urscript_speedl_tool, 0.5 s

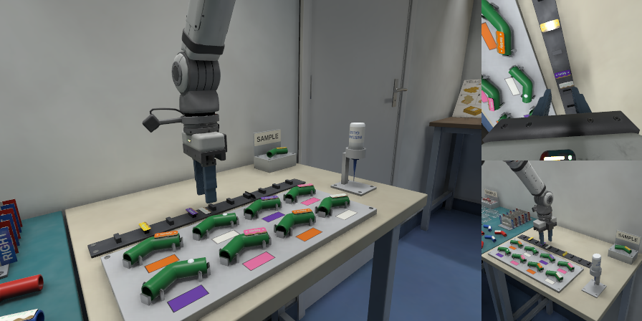R -76 186 485, 0 100 0, -46 0 89, 41. Camera 235, -1 25 97, 100 4 0

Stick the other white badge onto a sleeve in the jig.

speedl(in_tool([0.002, 0.016, 0.027, -0.01, 0.00, -0.20]), a=5)
rq_move(161)
